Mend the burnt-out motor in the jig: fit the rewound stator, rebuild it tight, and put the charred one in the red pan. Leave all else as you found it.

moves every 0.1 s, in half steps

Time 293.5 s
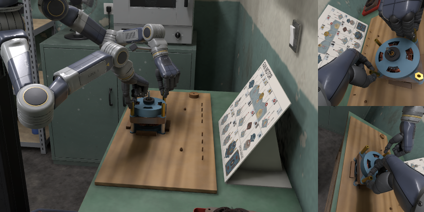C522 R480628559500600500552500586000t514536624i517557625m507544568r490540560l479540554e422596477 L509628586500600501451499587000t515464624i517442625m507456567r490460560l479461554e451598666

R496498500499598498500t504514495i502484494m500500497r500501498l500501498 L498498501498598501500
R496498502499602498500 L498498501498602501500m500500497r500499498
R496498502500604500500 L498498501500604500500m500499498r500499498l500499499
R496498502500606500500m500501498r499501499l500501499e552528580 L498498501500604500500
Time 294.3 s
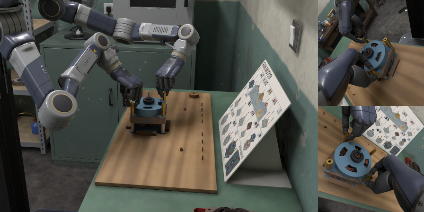C522 R480628559500600500598500478000t515536623i517558625m507545563r490542556l478542551e431606496 L509628586500600500568501574000t516464624i517442625m507455563r490458556l478459551e467582645

hold
R496498502t501508498i501491497 L496498500502498499500t501491497i501508497r500499500
R496498502500498500500t499501500i500499500 Lt500499500i500501500r500500499
R496498502500496500500t499499500i500501500 L496498502500498500500t500501500i500499500r500501500
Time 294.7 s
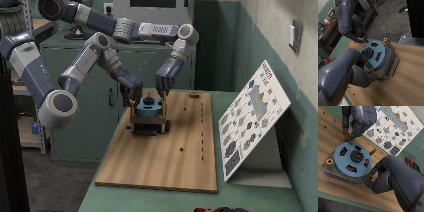C522 R480628559500600500598500478001t516535624i516558625m507545563r490542556l478542551e431606496 L509628586500600500567500574001t516465624i517442625m507455563r490458556l478459551e467582646

R496498502500488500500t499498500i500502500 L498500501500490500500t500502500i500497500r500501500
R498500501498454501500t500496500i501503500 L498500501500454500500t501502500i500497500
R497500499498416501500t500497500i500502500e457476427 L496500502500416500500e461546576
R497498499500396500500i500502500m500500502r500499502l500499501 L496500502500396500500t500502500m500500501r500500501l500500501
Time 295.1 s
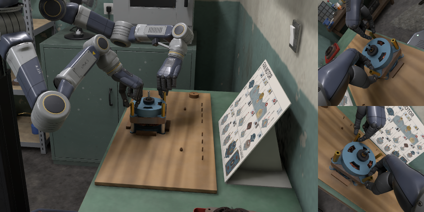C522 R480628560500600499599500513007t515532624i516562626m507545563r490542556l478542551e426604488 L509628586500600501538499592006t517467624i517439625m507455563r490459556l478459551e463587655

R497498499502392499500t500499500 L496498500499392498500t499502500i499499500m500501505r500502503l500501503
R499500498502396499500t500499500m500499507r500498506l500498505 L497498499499396498500i499499500m500502507r500501506
R500500500502402499500i499501500m500497506r500499504l501499504 L497498499500402500500t499501500i499499500m500502505r500501504l501501506e453550518
R502498499502404499500m499499506l501498504 L498498501498404501500t499501500i499499500m500501504r500500503
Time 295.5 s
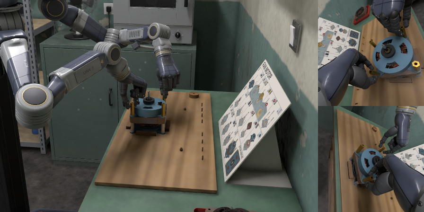C522 R479628560500600499561501579007t515531624i516564626m507543569r490540561l478539555e422594476 L508628586500600501461499592007t516469624i516437625m507457570r490460561l478460555e451599665

R502496499502404499500t500499501m499500505r500500502l501500504 L498498501500404500500r500500502
R501496502501402502500t500503501i501493500r500500505l500500504 L497500499500404500500t500495500i500504500m499499504r500500504l500500502
R499498503501400502500t500504500r500500504 L497500499500400500500t500495500
R499498503502416499500i500496499 L498500501502416499500i501505500
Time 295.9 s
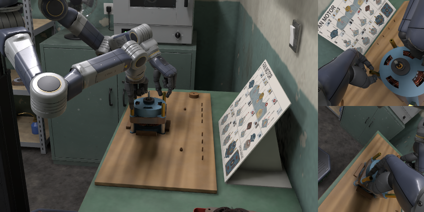C522 R480627560500600499491501600004t515533625i516559626m506543574r490540566l478539559e433588480 L509627586500600499409500542003t515466624i516439626m506457574r491460565l479461559e448606660

R498498501502454499500t500506498i500494498 L498500501502454499500i500502499
R498498501500486500500t501512496i502489496m500500497r500500497l501500497e514490507 L498500501502484499500t501493497i501507497m500500498r500499498l500500499
R496500502t501518494i503483493 L496500502t501486495i502512495m500500497r500500497l500500497
R496500502500522500500t501516495m500500497r500500497 L496500502501522502500t501484494i502513495l501500497
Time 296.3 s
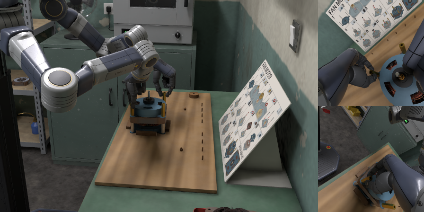C522 R480628560500600500471500596000t515535624i516557625m506543572r490540564l479539557e437586483 L509628586500600500402500521000t516464624i516442624m506456573r491460564l479461558e448607656

R497500499500564500500m500500497r500500497l501500497 L496500502501566502500t501486495i502513495m500500497r500500497e494486537
R497500499499594498500t502517494i502486494m500500497 L496498502500596500500m500500497r500500497l501499498
R496500500500602500500m500500497r500500497l500501498e438540477 L496498502500602500500m500500497l500500498
R496498500500600500500i503485494m500500497r500500497l500500498e450548495 L498498501500600500500m500500497r499500497l500500498
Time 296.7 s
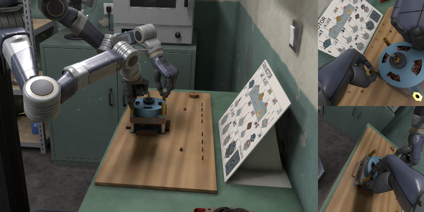C522 R480628560500600500531500595000t514536624i516557625m506544568r490540560l479539555e426592476 L509628586500600501433499574000t515463623i516442624m506456569r491460561l479460555e448602664

R497500499500598500500 L498498501498598501500
R497500499500598500500t504515495m500500497r500501498l500501498 L498498501498596501500i502514495m500500497r500499497l500499498
R496498500499600498500 L498498501498600501500
R496498502499602498500m500500497r500501498 L498498501498604501500m500500497l500499498
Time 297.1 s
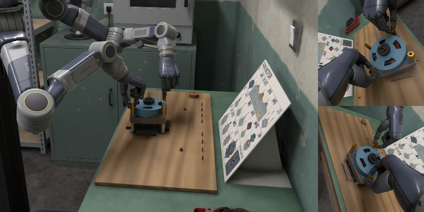C522 R480628559500600500587500549000t514536624i517558625m506544565r490541558l479540552e421601481 L509628586500600501501499600000t515464623i516442624m506456566r490459558l479459553e457594661

R496498502500604500500 L498498501500604500500m500500497r499499499
R496498502500604500500t504513496i502485495m500501499r499501499l500501499e558520579 L497498499500602500500t501488496i502512496
R496498502497574499500t501506498i500493498r500501500e552500554 L497498499500572500500t501494498i501506498m500500501r500499500
R496498502497530499500t500499500i499500500m500500501r500500501l500500501 L497498499500530500500t499500500i500499500r501501501l500500501
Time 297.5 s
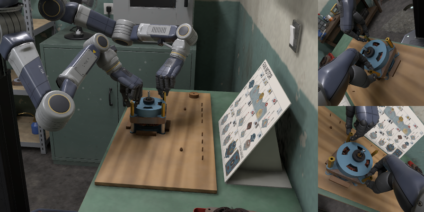C522 R480628559500600501598500481000t514536624i517558626m506545563r490542556l478541551e430606495 L509628586500600500565500576000t516464624i516442625m506456564r490459557l478459552e467583646

Rt500498500i500502500l500499501 L496498500500504500500t499501500i500498500
R496500500498496501500t500498500i500503500 L496498500500496500500t499502500i500498500
R497500499498466501500t500497500i500502499 L498500501502466499500
R498500501500424500500e462478433 L498500501502424499500e468542566
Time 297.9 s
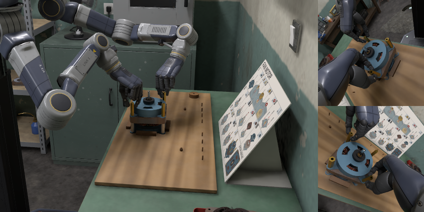C522 R480628559500600500599500490005t513533624i517561625m506544564r490541557l478541552e430605493 L509628586500600500558500581004t516467624i516440625m506456565r491460558l478459552e466584648

R498500501500402500500t501498500i500501500m500500502r500499501l501500501 L496500502500402500500m500500501
R497498499500396500500i499502500m500499505r500498503l500500503 L496498500500396500500t500502500i500499500m500500502r500500502l501501502
R497498499500396500500t501499500r500499506l500499503 L496498502499398498500m500500502
R499498498502400499500t501499500i499501500m500500502 L497498499497402499500m500500502l500501502
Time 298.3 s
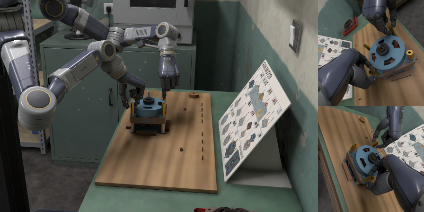C522 R479628560500600499579501561007t514531624i516563625m506543568r490539561l478540555e422597478 L509628586500600501486499599006t515468624i516438625m506456567r491460559l479460554e454596663

R502498499502404499500m500500502l500500502 L497498499498404501500i499499500m500501503r500500502l500500502e459548505
R503496501502406499500m500500502r500500502 L497500499500406500500m500501503l500500502
R501496502503404501500t500503500i500497500m500500506r500500503l501499504 L498500501500404500500t500498501i500502501m500500506r499500506l500501505
R498498501503400501500i500496500l501499503 L498500501500400500500t499497501
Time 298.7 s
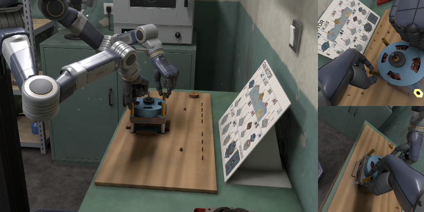C522 R480628559500600499518501598007t515531624i516563625m506543571r490540565l478540558e428589476 L509628586500600500424500564006t515468624i515437625m506457571r491460563l478461557e447605662

R499498503502404499500t500503500i500496500 L498498501500404500500t499496500i500504500
R499498503502440499500t500503500i500496500 L498498501502440499500t500497499i500504499l501500500
Rt500501500i500498500e517488510 L498500501502478499500t501491497i501510497m500500499r500500498l501500498
Rt501506498i501494498m500500498r500501498l500500499 Lt502485495i503515495m500500497r500500497l501500497
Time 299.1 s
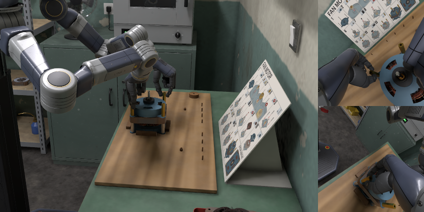C522 R480628560500600501472500596003t515533624i516559626m506543575r490540566l479539559e437586482 L509627585500600499403501523001t515465624i516441625m506457574r490460565l479461559e447608655

R496498502500500500500t501511497i502490496m500500497r500500497l501500497 Lt502483494i503516494r500500497
Rt501508497i501493497m500500497 Lm500500497r500500497l501500497
R498500501500508500500t501510497i501493498m500500497r500500497l501500497 L498500501501508502500m500500497r500500497
R497500499498544501500m500500497r500500497 L496500502501546502500m500500497r500500497l501500498
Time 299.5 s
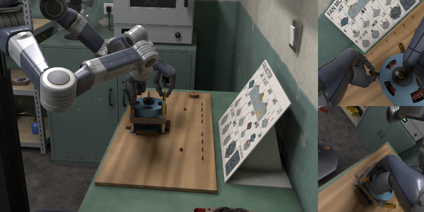C522 R480628560500600501474500597001t515534624i516557624m506543571r491540563l479539556e436586482 L509628586500600500403500525000t515464624i517442625m506456570r490460561l479461556e447608656

R497498499497582499500m500500497r500500497l500500498 L496500502500584500500m500500497r500500497l500500498e498482545
R496500500499596498500i501491497m500500497r500500497l500500498 L496500502500596500500
R498500501502598499500t502511497i501489496m500500497l500500498e448530481 L498500501500596500500m500500497r500499498l500499498
R497500499500596500500t503513496i502487495m500500497r499501497l500501498 L498500501500596500500
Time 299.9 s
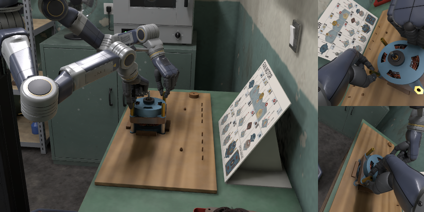C522 R480628560500600500540500591001t514535624i516558625m506544567r491540559l479539554e425591475 L509628586500600501440499580000t515464624i517442625m506456566r490460559l479461553e449602664

R496500500500592500500t503515495i502486494m500500497 L498500501498594501500m500500497r500499498l500499498
R496500502500592500500i503485494m500500497l500501499 L498500501498594501500
R498498501499598498500m500501498r500501499l500501499 L498500501498598501500
R496498500499604498500m500501498 L498500501500604500500m500499499r499498499l500499499
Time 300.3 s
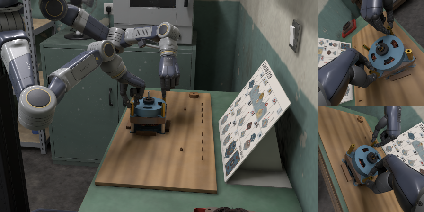C522 R480628559499600500586500551000t514536623i516558625m507544564r490541557l479540552e423599480 L509628586500600501499499600000t515464624i517442625m507456564r490459557l479460551e457594659

R496498502500608500500 L498500501500608500500
R496498502498596501500t502509497i501490496e554526584 L498498501501596502500t501490497i501510497r500499500
R496498502497554499500t500502499i500498499m500500501 L497498499501552502500t500498499i500502499m500501500r501501500l500501501
Rt500499500i500501500 L496500500500514500500t500501500i500499500m500501501
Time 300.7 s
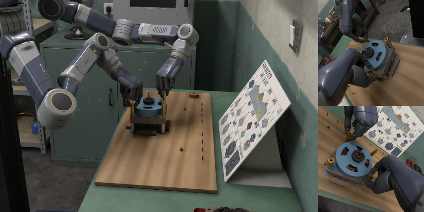C522 R480628559500600501598500480001t514535623i517559625m507545563r490541557l478541551e431605495 L509628586500600500566500575001t516464624i516442625m507455563r490458556l478459551e467583645

Rt500498500i500502500 Lt499502500i500498500r500501500
R497500499498484501500t501498500i500502500 L496500502502484499500t499503500i500497500
R497500499498444501500t500498500 L498500501502444499500e478530549
R497500499500410500500 L498500501500410500500i500498500m500500501r500500501
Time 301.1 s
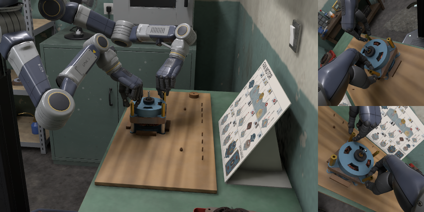C522 R480628560500600500600500498005t514533623i517561625m507545564r490541557l478541551e429604490 L509628586500600501551499586006t515468624i516439625m507456564r490459556l478460552e464586650

R497498499500398500500t500499500m500499503r500499502l500499502e457460421 L496498500500398500500t500501500i499498500m500502503r500502503l501502502
R498498501500396500500t501498500i499501500m500499505r500498503l500499503 L496496500499398498500t500501500m500501507r500501506l501501505
R498498501500398500500t501498501i499501500m500500504r500499506 L497498499497400499500t500502500r500500504
R500498500502402499500m500501503r500501504 L500500500498402501500r500500503l501500503e460534528
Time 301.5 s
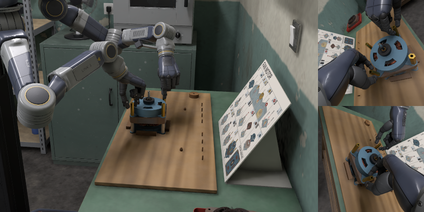C522 R479628560500600498573501569007t515531624i516563625m507544568r490540561l478540554e423594476 L509628586500600501477499597007t515469624i515436625m507458570r491460562l479461556e452598663

R502498499503406501500i499501500m500501503r500501503l500500502 L498500501500404500500m500500502r500500502l500500502
R502498499503406501500t500499500m500500502r500500502 L497498499500406500500m500500502r500500502l500500502
R499498503503402501500t500505500i500496500m500499505r500500503l501499505 L497498499500404500500t500496500i500504500m500499503r499500503l500500503
R499498503502398499500 L497500499500400500500
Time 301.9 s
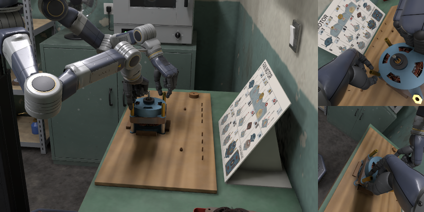C522 R480628559500600499509501600007t515531624i515563625m507544572r490540565l478539557e430587477 L509628586500600500418500557007t515469624i515437625m507457573r490460564l479461559e448604662

R499496503502418499500t500505500i501495500 L498500501499418498500i500505500l500500501
R499496503502458499500t500502499i500499499 L498500501502456499500t500497500
Rt501508497i501493497m500500498r500500499l500500499 Lt501500500
Rt501515495i502488496m500500497r500500497l500500497 Lt501494498i501507497m500500499r500499499l501500499
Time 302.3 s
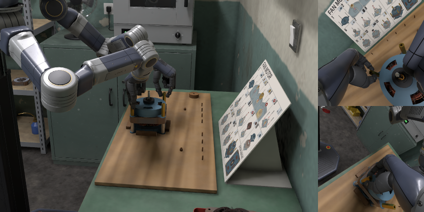C522 R480628560500600500471500596002t515534624i516559624m507544574r490541566l479539559e437586482 L509628585500600500402500522003t515466624i516441626m507456574r490460566l478461560e449606656

R496500502500526500500t501517494i502486495m500500497l501500497e486500487 L496500502500526500500t501488496i502513495m500500497r500500497l501500497
R497500499498570501500t501511497i501492498m500500497r500500497l501501497 L496500502500570500500t501485495i503516494
R497498499500594500500t501506498i501497499m500500497r500500497 L496498502500594500500m500500497r500500497l501500497e498476546
R496498500502596499500t501506498i501496498m500500497r500500497l500500498e447522473 L496498502500596500500m500500497r500500497l501499497
